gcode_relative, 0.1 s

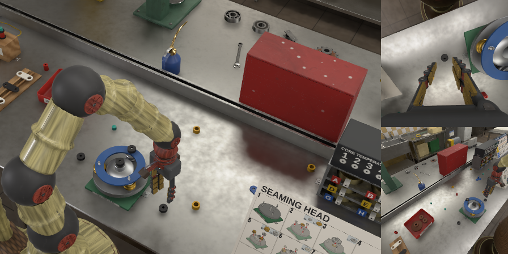R 417 -14 106, 0 1 -100, 4 100 1, 46. Base. Camera -287 -689 1467, 52 44 -73, 68 -73 5

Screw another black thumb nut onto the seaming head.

G91 G1 X-0.1 Y0.2 Z-12.3 A0.1 B-0.1 C5.7 S45.9
